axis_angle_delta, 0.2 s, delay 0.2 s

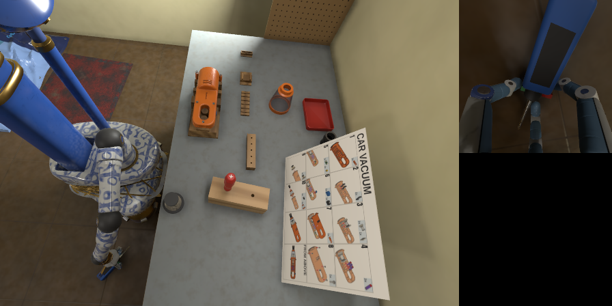R 1 -459 21, 0 -1 -100, -69 72 -1, 49, tips 0 -34 147, 28 19 147, -26 15 146. Base. Camera 529 -482 1582, 6 44 -90, 100 4 8

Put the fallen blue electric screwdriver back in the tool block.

position: 0.0 0.0 0.0; rotation: 0.33 -0.57 0.75 0.1; gripper: 6.9; thumb: 0.0 -1.1 0.0; index: 1.1 0.4 0.0; middle: -1.2 0.7 0.1
base: 0.0 0.0 0.0
